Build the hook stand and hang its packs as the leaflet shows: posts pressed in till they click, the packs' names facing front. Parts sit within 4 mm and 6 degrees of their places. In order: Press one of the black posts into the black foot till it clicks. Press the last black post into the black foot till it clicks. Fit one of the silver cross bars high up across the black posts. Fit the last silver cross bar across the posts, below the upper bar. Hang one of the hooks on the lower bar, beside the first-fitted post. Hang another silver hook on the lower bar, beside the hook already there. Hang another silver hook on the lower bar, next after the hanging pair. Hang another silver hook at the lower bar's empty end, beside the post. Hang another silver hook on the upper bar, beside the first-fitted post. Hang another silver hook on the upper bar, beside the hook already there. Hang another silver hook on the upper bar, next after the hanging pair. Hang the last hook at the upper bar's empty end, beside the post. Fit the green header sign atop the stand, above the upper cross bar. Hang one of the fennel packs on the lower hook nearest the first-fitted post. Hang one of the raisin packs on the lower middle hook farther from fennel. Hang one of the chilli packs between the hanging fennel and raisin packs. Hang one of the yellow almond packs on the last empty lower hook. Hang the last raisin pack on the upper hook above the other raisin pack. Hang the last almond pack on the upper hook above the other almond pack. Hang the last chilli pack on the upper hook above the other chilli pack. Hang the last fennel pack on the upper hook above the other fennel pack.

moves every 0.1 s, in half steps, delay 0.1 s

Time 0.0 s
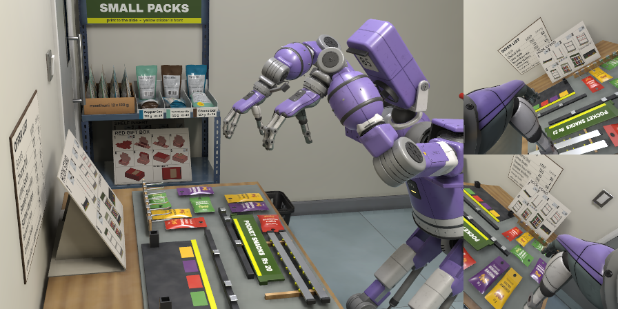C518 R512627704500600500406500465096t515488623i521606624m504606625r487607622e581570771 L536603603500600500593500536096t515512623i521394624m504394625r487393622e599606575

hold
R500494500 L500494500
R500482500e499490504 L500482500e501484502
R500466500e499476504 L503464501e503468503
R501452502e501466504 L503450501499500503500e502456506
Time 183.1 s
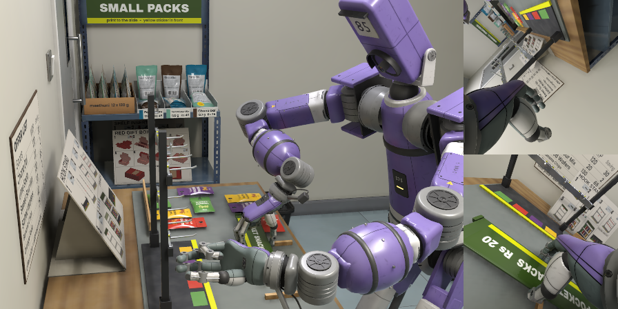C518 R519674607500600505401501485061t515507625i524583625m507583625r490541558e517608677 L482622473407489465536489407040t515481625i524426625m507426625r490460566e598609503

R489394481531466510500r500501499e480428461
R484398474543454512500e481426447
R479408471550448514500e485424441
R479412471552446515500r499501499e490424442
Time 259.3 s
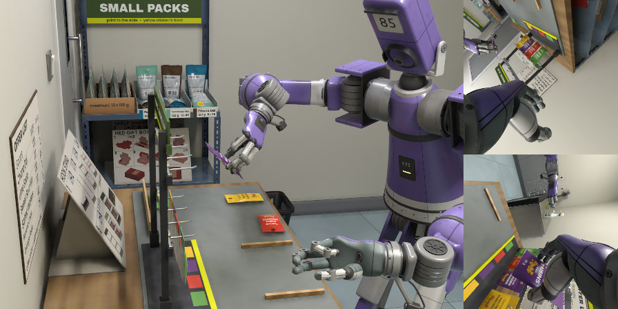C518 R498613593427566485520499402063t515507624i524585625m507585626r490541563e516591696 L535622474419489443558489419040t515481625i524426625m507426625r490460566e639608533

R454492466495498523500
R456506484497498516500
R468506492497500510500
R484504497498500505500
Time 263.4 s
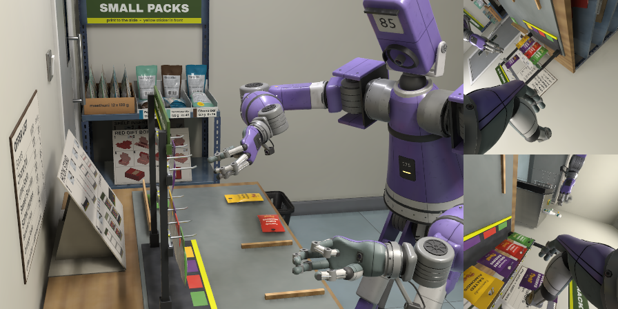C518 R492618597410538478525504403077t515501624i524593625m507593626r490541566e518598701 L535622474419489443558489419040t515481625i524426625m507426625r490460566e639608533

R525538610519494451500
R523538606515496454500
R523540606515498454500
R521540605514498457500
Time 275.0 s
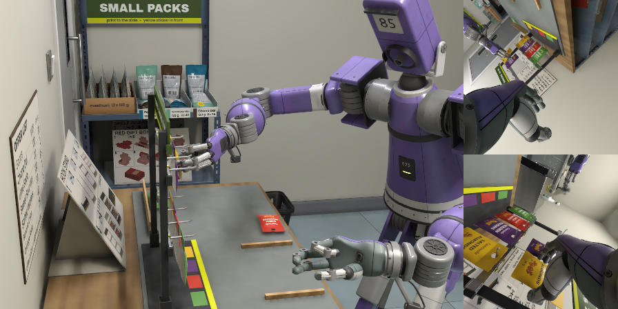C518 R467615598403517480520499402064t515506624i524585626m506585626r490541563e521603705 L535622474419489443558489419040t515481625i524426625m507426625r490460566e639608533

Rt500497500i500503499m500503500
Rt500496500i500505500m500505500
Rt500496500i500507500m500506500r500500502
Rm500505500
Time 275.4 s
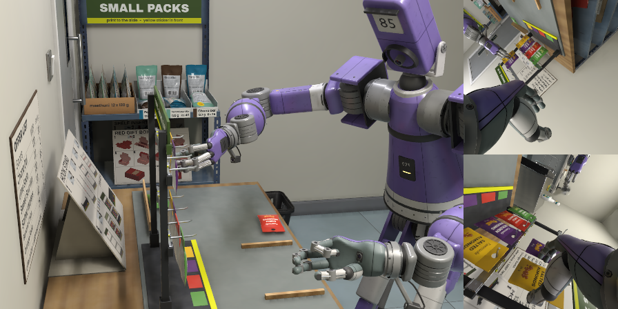C518 R467615598403517480520499402070t515503624i524588625m507588626r490541563e521603705 L535622474419489443558489419040t515481625i524426625m507426625r490460566e639608533

Rr500500502
hold
R517498505
R549492512i499500500r500499501
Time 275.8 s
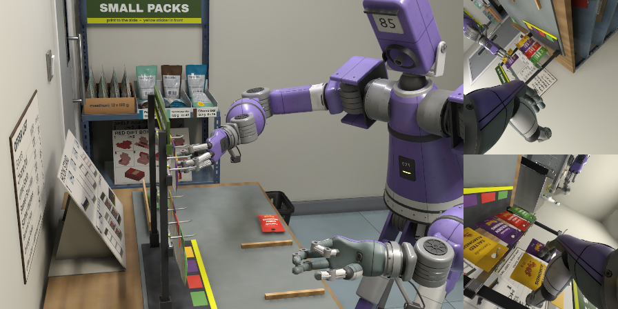C518 R467615598403517480520499402078t515500624i524593625m507593626r490541565e521603705 L535622474419489443558489419040t515481625i524426625m507426625r490460566e639608533

R578494523505494496500
R594504536514488491500
R588522549524478483500
R570542558534468477500
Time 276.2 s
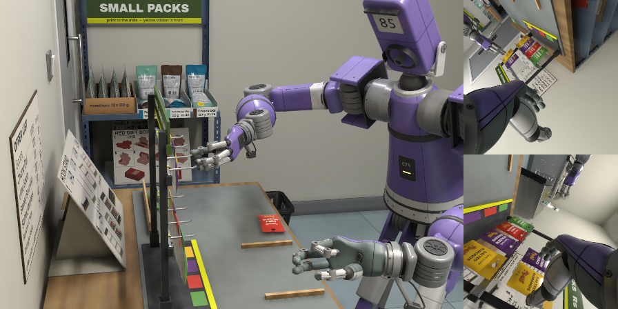C518 R482615603405521477524502403078t514500624i523593625m507593626r490540566e523600712 L535622474419489443558489419040t515481625i524426625m507426625r490460566e639608533

R554552561539462471500
R544550558537462472500
R543548555535462473500
R544550557539462471500
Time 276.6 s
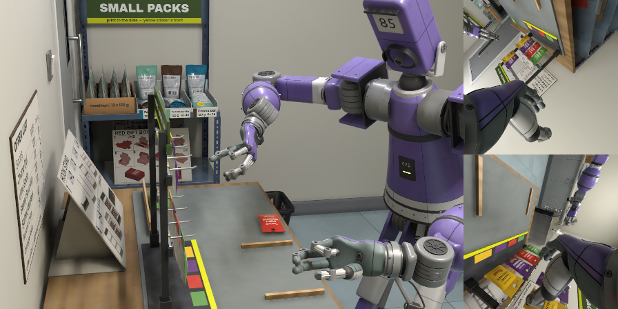C518 R495625614418544463549519415078t515500624i523593625m507593626r490540566e530592725 L535622474419489443558489419040t515481625i524426625m507426625r490460566e639608533

R547554560542458468500
R549558561543456466500
R554562561545454465500
R554562561545454465500
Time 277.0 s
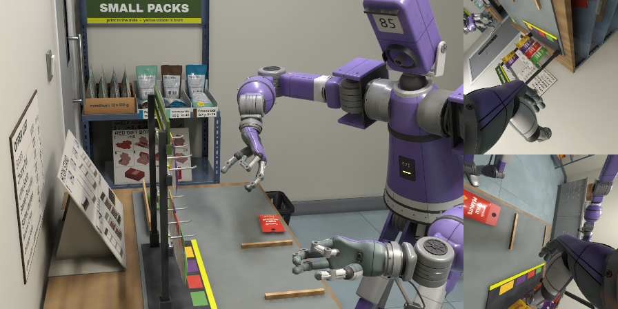C518 R506638626442571459575527440078t515500624i523593625m507593626r490540566e533589729 L535622474419489443558489419040t515481625i524426625m507426625r490460566e639608533

R554562561547452464500
R555564563549452463500e471510460
R554566561547454466500e470518451
R550570556544456469500e471526449
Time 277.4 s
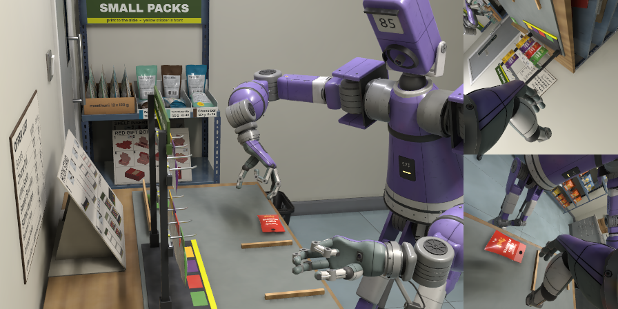C518 R519652640475593472596518477078t515500624i523593625m507593626r490540566e529592724 L535622474419489443558489419040t515481625i524426625m507426625r490460566e639608533

R548580551542460470500e472534444
R534580537532472478500
R518574519517484489500
R507554508507494495500
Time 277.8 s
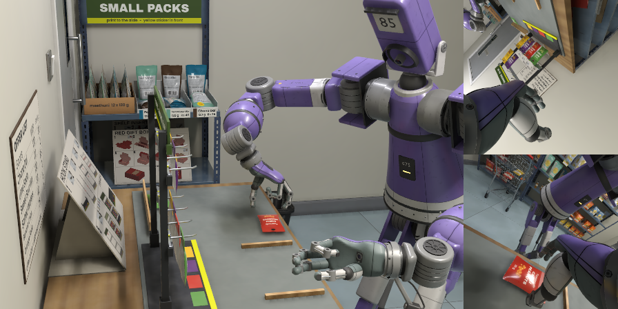C518 R530667651500600495600500507078t515500624i523593625m507593626r490540566e524598714 L535622474419489443558489419040t515481625i524426625m507426625r490460566e639608533

R503526503
R500506500
hold
hold
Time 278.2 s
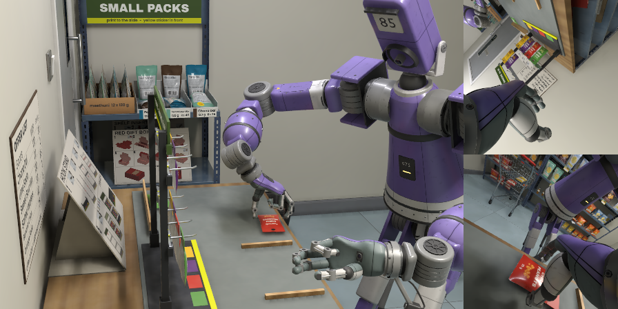C518 R531674652502600498599498510078t515500624i523593625m507593626r490540566e523600712 L535622474419489443558489419040t515481625i524426625m507426625r490460566e639608533

hold
hold
hold
hold
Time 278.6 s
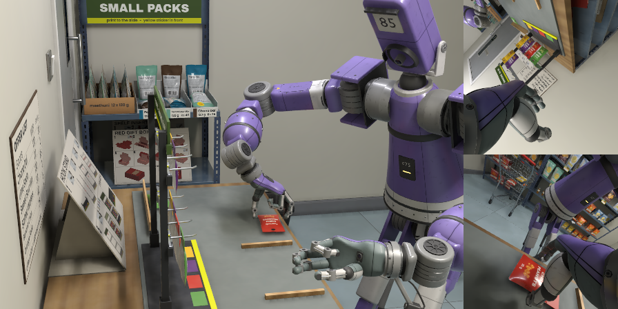C518 R531674652502600498599498510078t515500624i523593625m507593626r490540566e523600712 L535622474419489443558489419040t515481625i524426625m507426625r490460566e639608533

hold
hold
hold
hold
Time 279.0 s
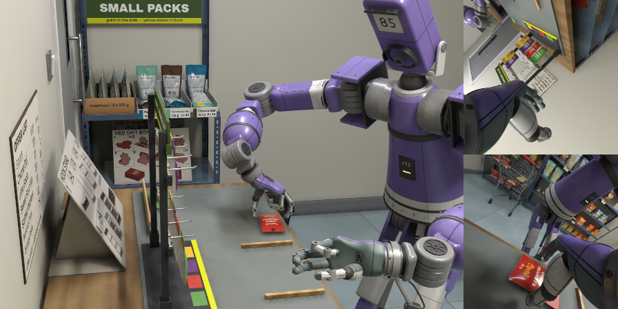C518 R531674652502600498599498510078t515500624i523593625m507593626r490540566e523600712 L535622474419489443558489419040t515481625i524426625m507426625r490460566e639608533

hold
R500506500t500504500i500498500m500498500
R499514498i500499500m500499500
R499518498t501509501i500496501m500496500r500501498
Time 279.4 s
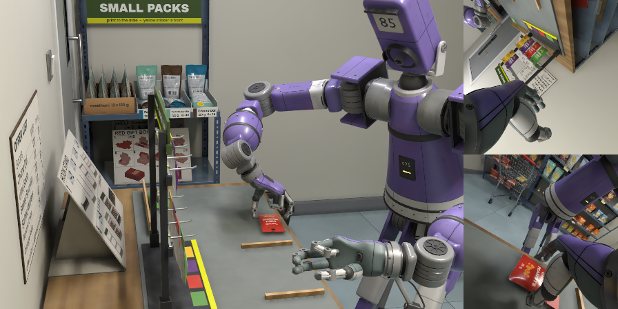C518 R531675652502600498599498510077t515501624i523593625m507593626r490540566e523601711 L535622474419489443558489419040t515481625i524426625m507426625r490460566e639608533

R497518499t500502500i501500500m500500499r500501500
R500516500t500507500i500496500m500497499r500500499
R501514502t500498500i500501500m500499500r500500501
Ri500499500
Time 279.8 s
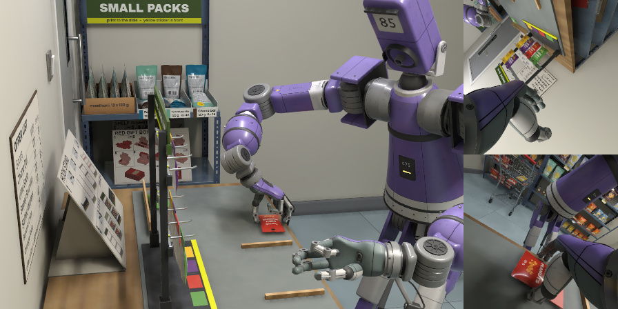C518 R530679652502600498599498510068t515507624i524590626m506590625r490541565e523602710 L535622474419489443558489419040t515481625i524426625m507426625r490460566e639608533

Rt500497500r500500501
R498506501500500500500t500497500
Rt500497500
Rt500496500
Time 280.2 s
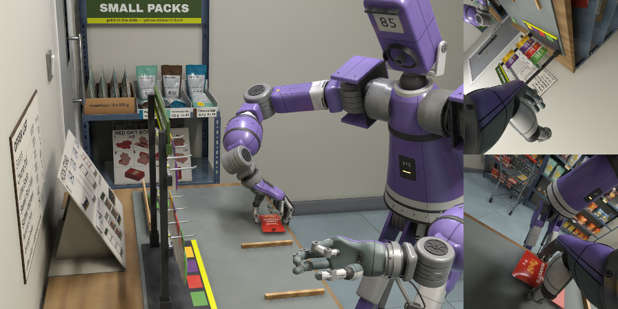C518 R531679652501600498599499510067t515507624i524589626m506589625r490540566e523602710 L535622474419489443558489419040t515481625i524426625m507426625r490460566e639608533

hold
R498506501t501495500
hold
Rt500503500i500496500m500495500
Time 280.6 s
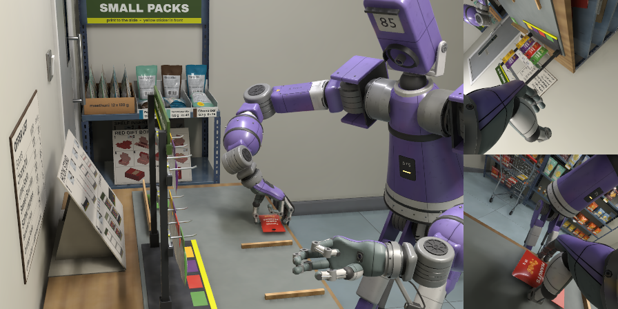C518 R531679652501600498599499510067t515507624i524589626m506589625r490540566e523602710 L535622474419489443558489419040t515481625i524426625m507426625r490460566e639608533

R498506501500500500500t500504500
Rm500499500
R498506501500502500500t500505500i500501500
Rt500504500i500499500m500498500r500500499
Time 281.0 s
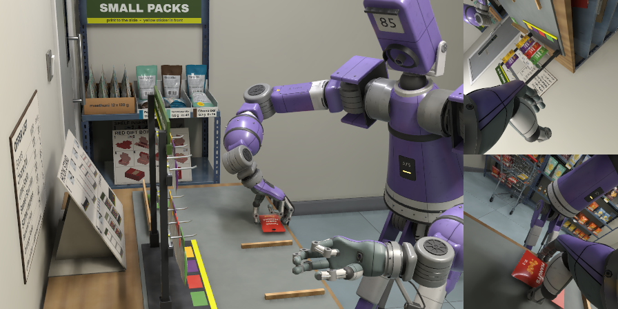C518 R531679652500600498599500510066t515507624i524586626m506589625r490540566e523602711 L535622474419489443558489419040t515481625i524426625m507426625r490460566e639608533

R498506501500500500500t500507500i500497500m500496500r500500497
R500506500
Rr500500497
Rr500500497
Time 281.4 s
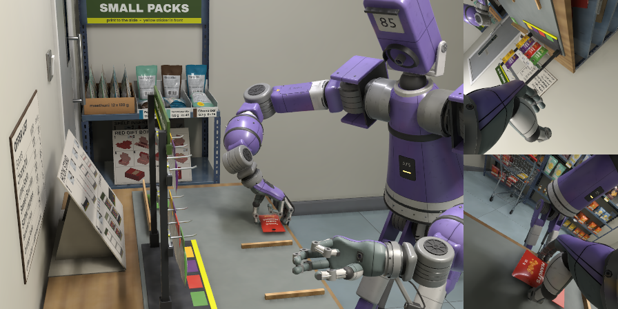C518 R530679652500600498600501510065t515508624i524586626m507590625r490540563e523602711 L535622474419489443558489419040t515481625i524426625m507426625r490460566e639608533

hold
Rr500500497
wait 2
Rr500501499
hold
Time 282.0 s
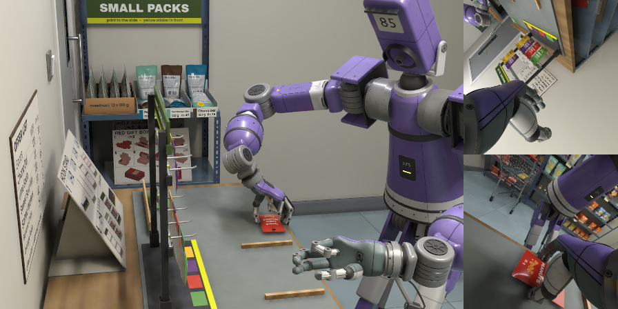C518 R530679652500600498600501510065t515508624i524586626m507590625r490541559e523602711 L535622474419489443558489419040t515481625i524426625m507426625r490460566e639608533

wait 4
Rt500511500i499495500m499493500r500501499
Rt501512500r500501498
hold
Rt501512499i500495500m500492499r500501498
hold
hold
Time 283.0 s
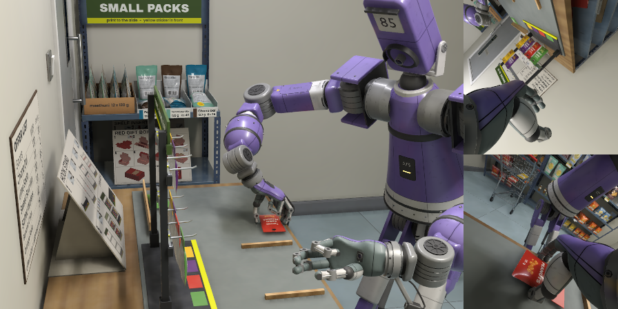C518 R531679652500600498599501510064t515509624i524586626m506589626r490543557e523602711 L535622474419489443558489419040t515481625i524426625m507426625r490460566e639608533

R498494501t500508500i500496500m499494499
R498480501t500506500i500497500m499495499
R497460497500502500500t501500500i500499500m500499500r500499501
R497444492498504501500m500501500r500498504
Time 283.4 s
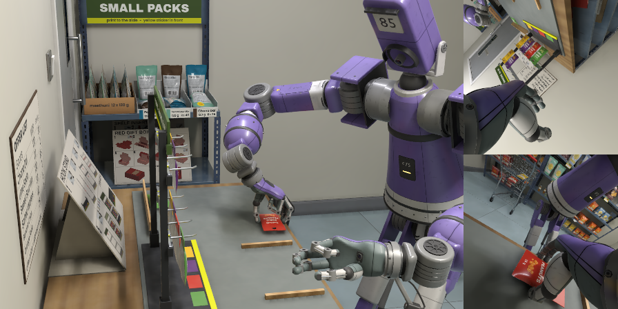C518 R530677652500600498600500510062t515509624i524586626m506587625r490543556e523601711 L535622474419489443558489419040t515481625i524426625m507426625r490460566e639608533

R494436477493512505500t500501500r500498505
R487434458488520508500r500499505
R483438440483528512500e499478503
R479444431481532513500m500499500r500500502e496476499
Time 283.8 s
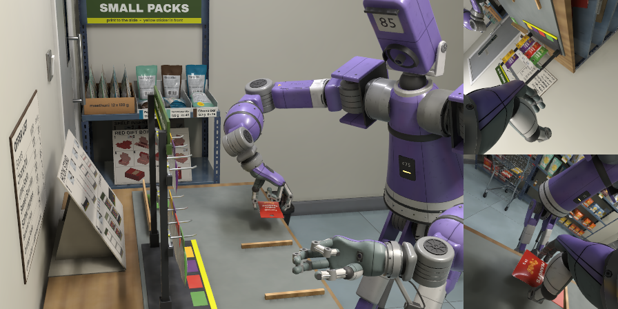C518 R529664647496600493600504501064t515508624i524587625m506588625r490541561e523598714 L535622474419489443558489419040t515481625i524426625m507426625r490460566e639608533

R478448427479534514500e496486495
R479452431479534514500r500500501e497490497
R480452433479532514500i499499500
R480454433481532513500
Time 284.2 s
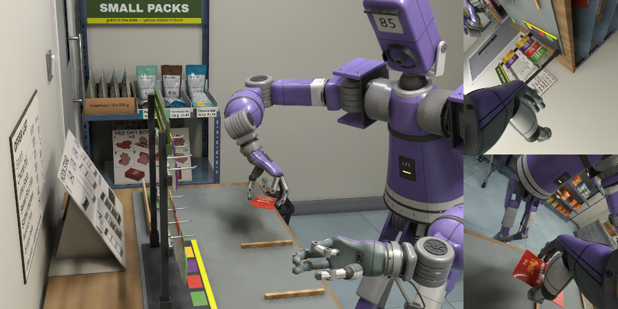C518 R524653632483597482596513476064t515508624i524587625m506588625r490541563e523594713 L535621474419488443558489419040t515481625i524426625m507426625r490460566e639608533

R480454433481530513500
R481456435481530513500i500499500
R482458438481528513500
R484456438481528513500
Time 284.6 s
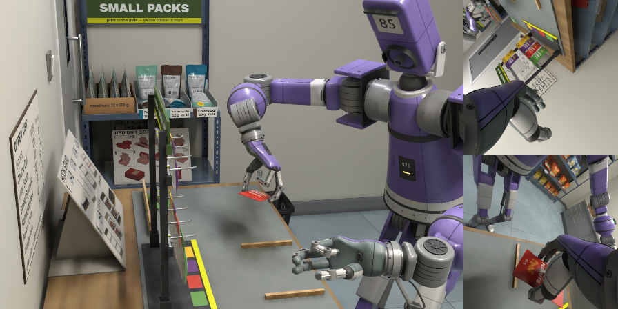C518 R519644618469592476587517454064t515508624i523587625m506588625r490541563e521592710 L535622474419489443558489419040t515481625i524426625m507426625r490460566e639608532

R482458438483528512500
R484462442483528512500
R484460442483528512500
R485460441483526512500
